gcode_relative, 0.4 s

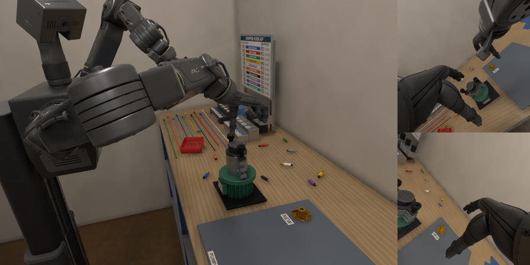R 537 -185 343, 16 1 -99, 97 21 16, 81, tips 13 -11 103, 20 89 104, 5 90 105, -8 34 55, -18 33 50. L 406 -65 415, 0 0 -100, -100 0 0, 81, tips 13 11 103, 20 -89 104, 5 -89 105, -8 -34 56, -18 -33 50. Base. Camera 285 -818 604, 17 91 -37, 97 -22 -9

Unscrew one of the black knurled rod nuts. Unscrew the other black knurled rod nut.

T1 G91 G1 X-11.3 Y-5.7 Z-6.8 A-0.1 B4.2 C-6.2 S80.6
